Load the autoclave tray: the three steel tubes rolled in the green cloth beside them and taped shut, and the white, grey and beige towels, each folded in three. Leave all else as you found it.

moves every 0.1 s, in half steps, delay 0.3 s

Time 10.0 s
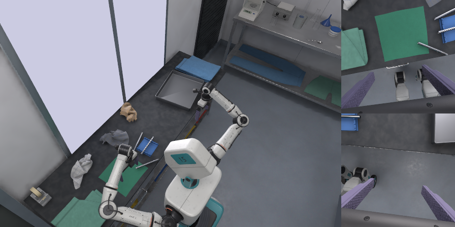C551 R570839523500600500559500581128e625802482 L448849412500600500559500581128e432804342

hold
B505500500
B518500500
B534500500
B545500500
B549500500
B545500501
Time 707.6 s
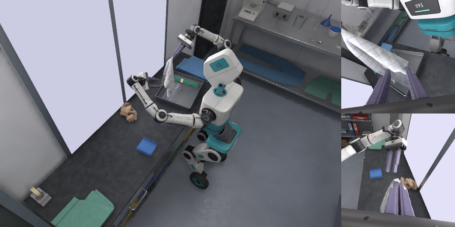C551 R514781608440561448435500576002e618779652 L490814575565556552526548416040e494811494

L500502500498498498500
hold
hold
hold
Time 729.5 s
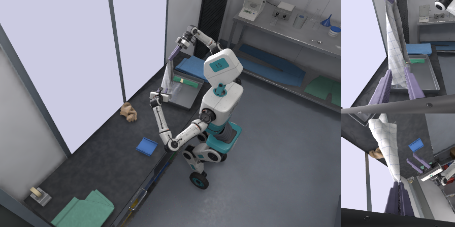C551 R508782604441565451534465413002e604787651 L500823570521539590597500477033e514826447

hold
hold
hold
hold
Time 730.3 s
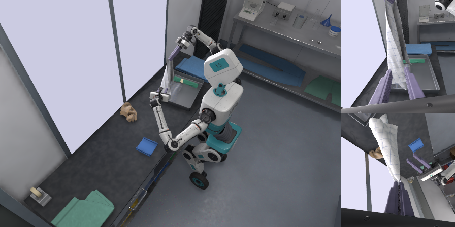C551 R508782604441565451534465413002e604787651 L500823570521539590597500477033e514826447

hold
hold
hold
hold
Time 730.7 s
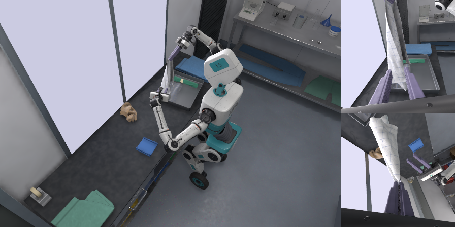C551 R508782604441565451534465413002e604787651 L500823570521539590597500477033e514826447

hold
hold
hold
hold
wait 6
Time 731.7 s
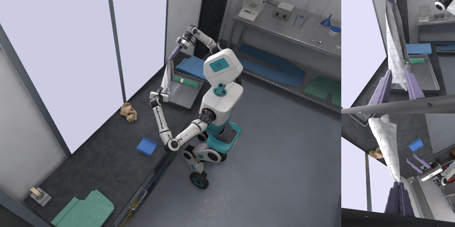C551 R508782604441565451534465413002e604787651 L500823570521539590597500477033e514826447

hold
hold
hold
hold
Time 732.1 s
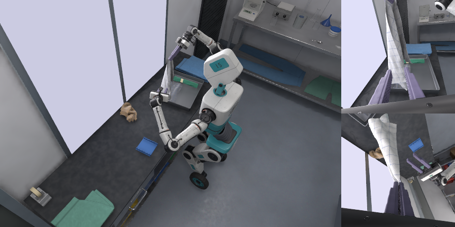C551 R508782604441565451534465413002e604787651 L500823570521539590597500477033e514826447

hold
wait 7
R497500504500502500500 L502504502
R495500505500504502500 L501506506502500498500
R495500507500506502500 L503508509
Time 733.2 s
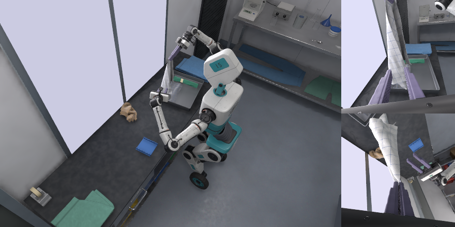C551 R508782604441565451534465413002e604787651 L500823570521539590597500477033e514826447

R494500509500508500500 L505510509502502500500
R492500511500508500500 L504510511502502500500
R492500511502510500500 L504510513502502498500
R492500511502510500500 L504512513502502498500
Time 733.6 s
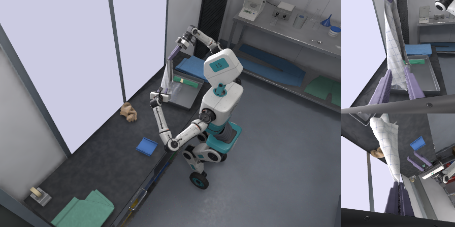C551 R508782605440564453532465412002e604787651 L500824572522538590597499477033e513827447

R492498511500510500500 L504510513504502501500
R490500512500512500500 L504510513
R489500514500512500500 L504512513502502498500
R492500513500512500500 L504510513
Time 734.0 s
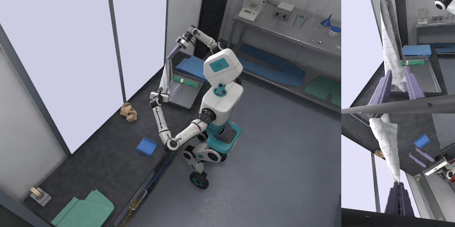C551 R506782608436564458525465410002e605787651 L501827575523536590597500475033e513827448

R489500514500512500500 L504508513
R489500514500512500500 L504508513502500500500
R492498513500510500500 L502508514
R492498511500510500500 L502508514502502500500
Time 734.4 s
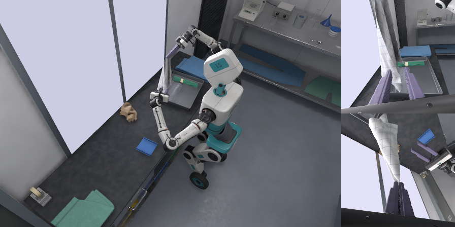C551 R503782611433564464517465408002e606786651 L502829577525535591597500474033e511828449

R492500513502512500500 L501506516502502498497
R492502513500510500500 L501506516
R492500511500508500500 L503506519
R494500511500508500500 L503508519
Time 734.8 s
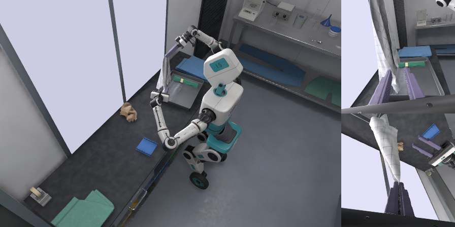C551 R501782614430564469509465407002e606785650 L503831581525533591596500473033e510828451

R495500507500508500500 L501508518502500500500
R495500507500508500500 L501506518e492496511
R495500505 L501506518
R497500504500504500500 L501506518
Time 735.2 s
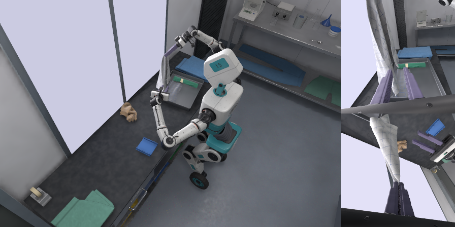C551 R500782616428564474503465406002e606784650 L503832585526533591596500473030e508829454

R499500504 L501506516
L500504514502500498500
L500504512
L500502510
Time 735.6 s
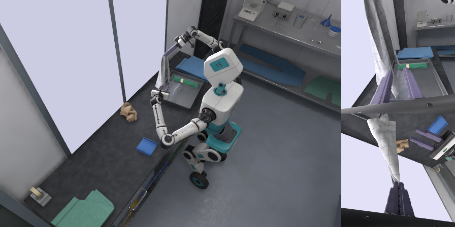C551 R499782617427565477499465406002e607783650 L503834589526532591596500473030e506828456

L501502508500500500497
L499502506500500500497
L499502504
hold
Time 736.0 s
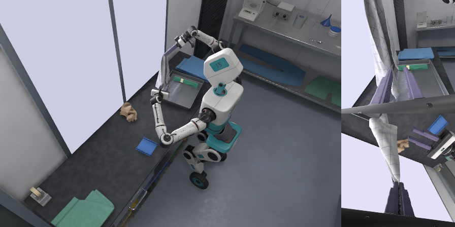C551 R499782617427564477499465406002e607783650 L503834591526531591596500472030e504829458

hold
hold
hold
hold
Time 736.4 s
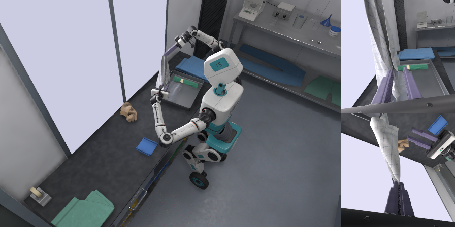C551 R499782617427564477499465406002e607783650 L503835592526531591596500472027e504829459

hold
hold
hold
hold
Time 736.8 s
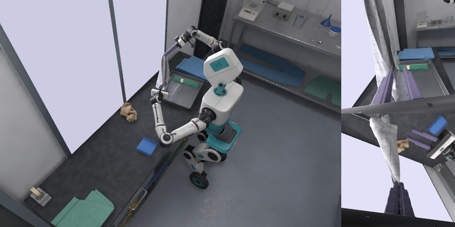C551 R499782617427564477499465406002e607783650 L503835592526531591596500472027e504829459

hold
hold
hold
hold
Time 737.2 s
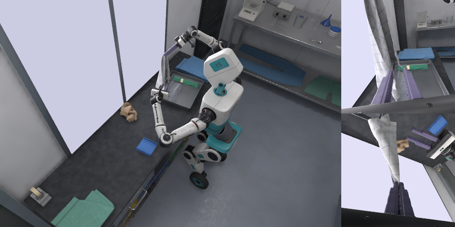C551 R499782617427564477499465406002e607783650 L503835592526531591596500472027e504829459

hold
hold
hold
hold
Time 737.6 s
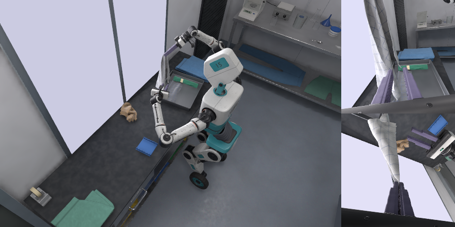C551 R499782617427564477499465406002e607783650 L503835592526531591596500472027e504829459

hold
hold
hold
hold
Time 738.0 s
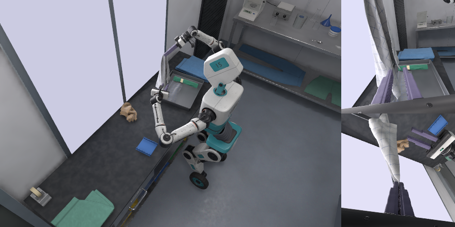C551 R499782617427564477499465406002e607783650 L503835592526531591596500472027e504829459

hold
hold
hold
hold
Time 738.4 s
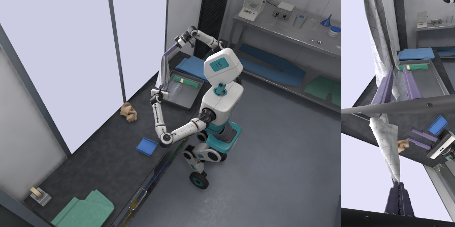C551 R499782617427564477499465406002e607783650 L503835592526531591596500472027e504829459

hold
hold
hold
hold
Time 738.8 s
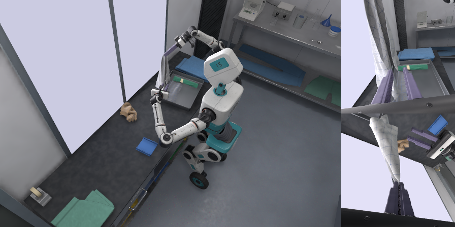C551 R499782617427564477499465406002e607783650 L503835592526531591596500472027e504829459

hold
hold
hold
hold
hold
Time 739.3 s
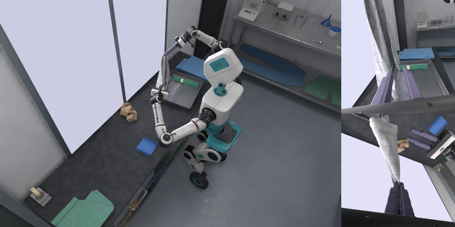C551 R499782617427564477499465406002e607783650 L503835592526531591596500472027e504829459

hold
hold
hold
hold
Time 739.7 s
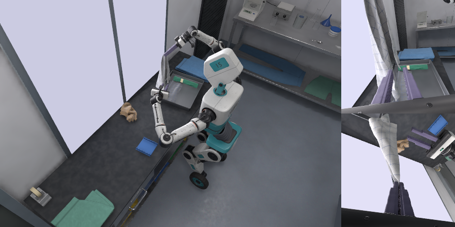C551 R499782617427564477499465406002e607783650 L503835592526531591596500472027e504829459

hold
hold
hold
hold
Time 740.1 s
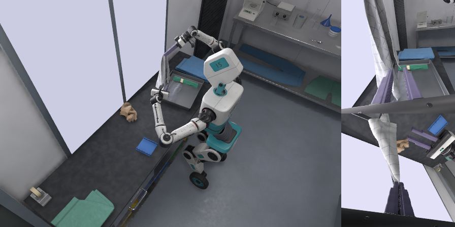C551 R499782617427564477499465406002e607783650 L503835592526531591596500472027e504829459

hold
L503504509
L508506515500502500503
L510510522
L512510524
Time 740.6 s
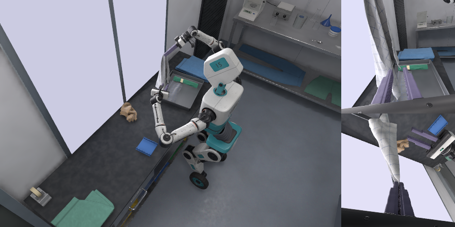C551 R499782617427564477499465406002e607783650 L503835592526531591596500472027e504829459

L514510525
Re500500498 L512510524e491494517
L510510526
L509508528
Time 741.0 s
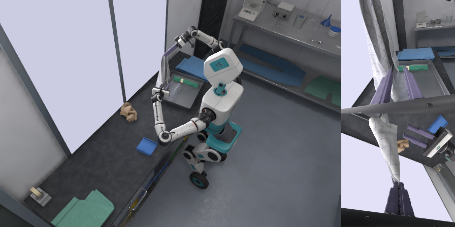C551 R499782617427565477499465406002e607783650 L505837597527531591596500471030e502830463

L509508530
L509508530
L509508528
L508508526
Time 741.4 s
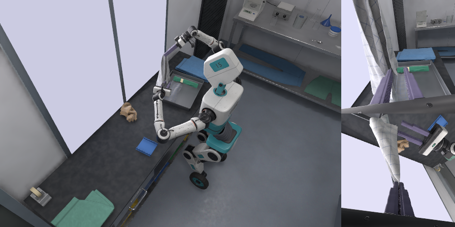C551 R499782617427565477499465406002e607783650 L508839603527531591596499471030e500829467

L505506519
L504504513
L501500506
L500500502
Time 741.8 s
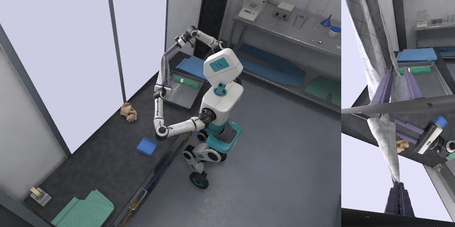C551 R499782617427565477499465406002e607783650 L509841609527531591596500471030e497829473

hold
hold
hold
hold
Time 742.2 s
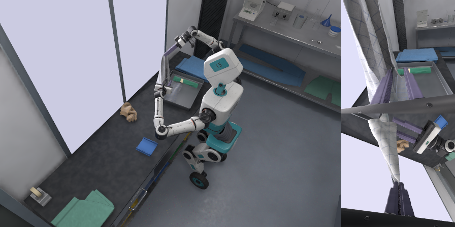C551 R499782617427564477499465406002e607783650 L510841610527531591596500472030e497829474

hold
hold
hold
hold
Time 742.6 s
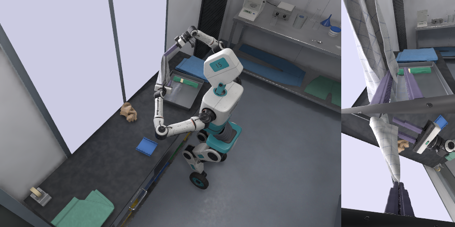C551 R499782617427564477499465406002e607783650 L510841610527531591596500472030e497829474

hold
hold
hold
hold
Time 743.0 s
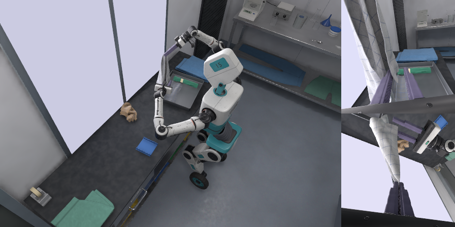C551 R499782617427564477499465406002e607783650 L510841610527531591596500472030e497829474

hold
hold
hold
hold
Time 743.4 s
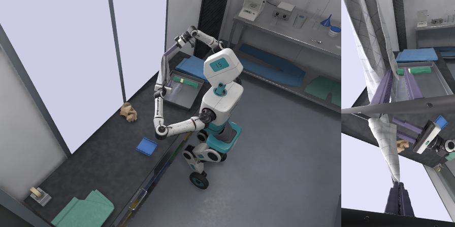C551 R499782617427564477499465406002e607783650 L510841610527531591596500472030e497829474

hold
hold
hold
hold
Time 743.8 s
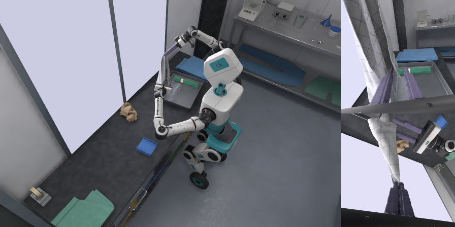C551 R499782617427564477499465406002e607783650 L510841610527531591596500472030e497829474

hold
hold
hold
hold
hold
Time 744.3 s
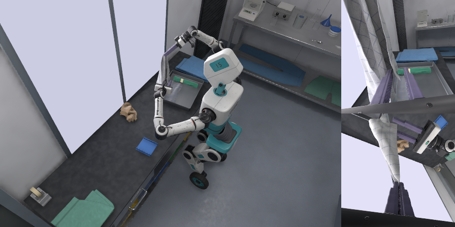C551 R499782617427564477499465406002e607783650 L510841610527531591596500472030e497829474

hold
hold
hold
hold
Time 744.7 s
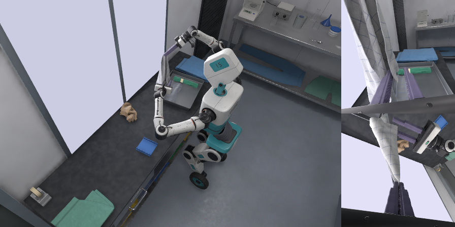C551 R499782617427564477499465406002e607783650 L510841610527531591596500472030e497829474

L498500498500500500497
L497498495500498500493
L497498495
L497498495500500500493
L495500495
hold
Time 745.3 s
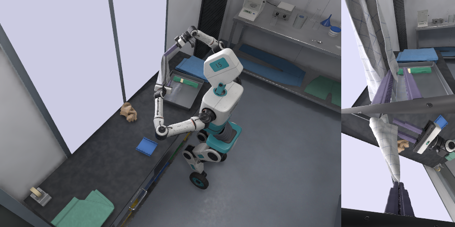C551 R499782617427564477499465406002e607783650 L509840610526531591596500472023e497829474

hold
R500500500
L500500500500500500494
L498500500
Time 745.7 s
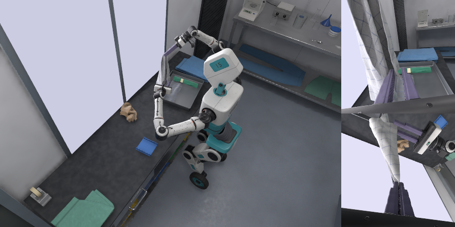C551 R499782617427564477499465406002e607783650 L508841609527531591596500472020e497829473

hold
hold
hold
L500500500500500500495
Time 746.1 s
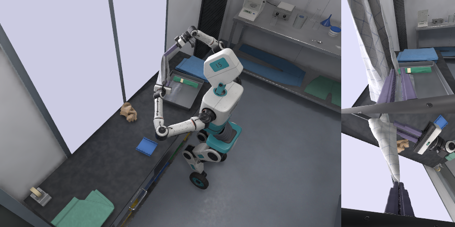C551 R499782617427564477499465406002e607783650 L508841609527531591596500472014e497829473

hold
L500500500500500500497
hold
hold
hold
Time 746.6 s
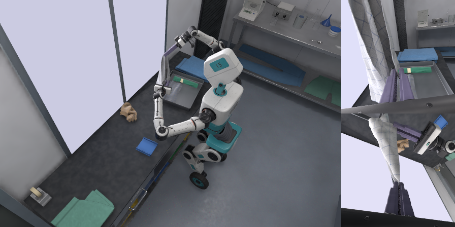C551 R499782617427564477499465406002e607783650 L508841609527531591596500472008e497830473

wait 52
R505500505494504497500 L500494498498500500500
R509502510487510494500 L503490494496500501500
R512502512483512491500 L506488491494502501500
R516502515479512490500 L506486491492502501500
R518502515478514488500 L504484490490502500500e500476500
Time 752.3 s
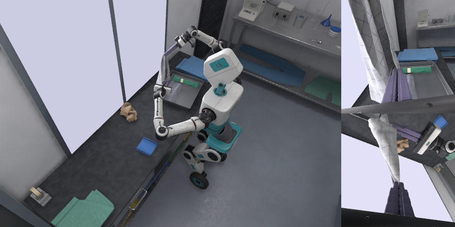C551 R499782617428565476498464407002e607783650 L508840609527531591596499472002e497829473

R517502517476516488500 L508484489490502500500e501472504
R517504517476518486500 L508482489490502498500
R519504519476518486500 L508480489488502498500
R521502520476518486500 L508478489488502500500
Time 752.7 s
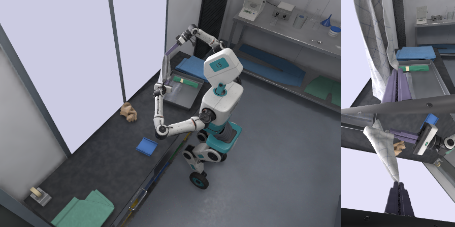C551 R502782621430566474486451414002e608783651 L509837607528537589596498471002e497825473

R523504520478518484500 L510480488489502502500
R523504520481516482500 L510480490489502502500
R523504520483516483500 L510480490489502502500
R525508520483516481500 L510478490489504504500
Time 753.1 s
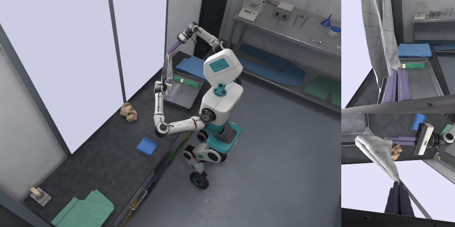C551 R507783625433569470469439427002e610784652 L511833604529544585595495470002e497821474

R527508521485516481500 L512476492489504504500
R531508520485516481500 L514474492489504504500
R537510521485516481500 L516474491489504504500
R541512521485516479500 L517472493489504506500
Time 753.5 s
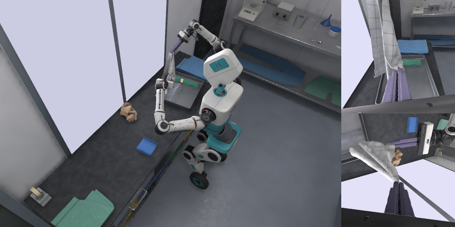C551 R512784629439573469452435441002e610783652 L513828602530551581595495469002e497816476

R541514519485516479500 L517470493489504506500
R544514518485516479500 L517470493489504506500
R546514518485516481500 L520470491489504506500
R546516518485516481500 L519472493487504506500
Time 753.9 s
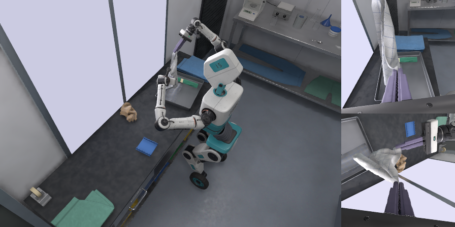C551 R519786634446578467437437455002e612783653 L517822600530559575594495466002e497811480

R546516518487516480500 L519474493486504508500e508462524
R544516516487516480500 L519476493488504508500e510460522
R544516514489516482500 L519480493489504506500
R542516515491516484500 L519484495487504506500
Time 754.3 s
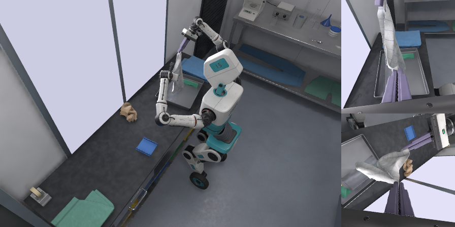C551 R529790638454581465423443471002e617784656 L521816598529567569593496464002e498804485

R538516513491516484500 L519486495487504506500
R538516513491518482500 L519490495489504506500
R538516513493518481500 L521492495487502506500
R539518511495518481500 L525494498485502506500
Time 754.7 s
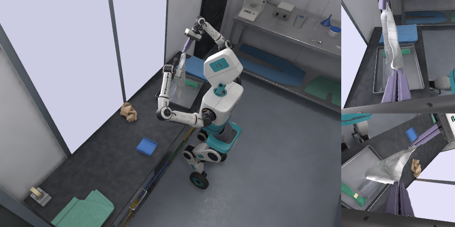C551 R538793642460584463413452485002e622785659 L525811597527574561592497462002e500796490

R541520511495520479500 L527494498485504506500
R543520511496522477500 L528494501485504506500
R543520511496522477500e522498502 L528496501485502506500
R543522511496520477500e520498501 L528496501485502506500
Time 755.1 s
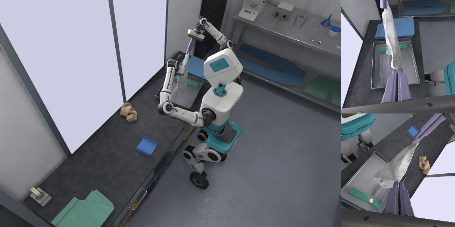C551 R547797645467587464407464500002e626786661 L530809596525581552592497460002e503790496

R541522509496520477500e518500501 L530496503485502506500
R539522509496520477500 L530496503485504504500
R537520508497518479500 L528496503487504504500
R533518508497516481500 L524496502489502504500
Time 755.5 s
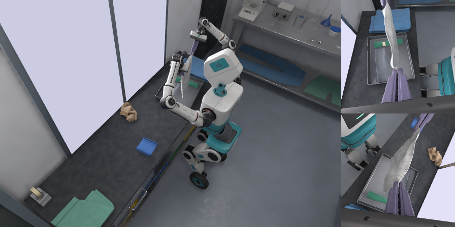C551 R556801647476591466403481517002e631786661 L536808597523588542591496458002e506785504

R532514505497516483500e517490495 L522496504489500504500
R528512505499514484500e520484491 L520498503489500502500e522480524
R522510504498510487500e516486491 L516498503491502503500
R514508502497506491500e509492493 L510498500
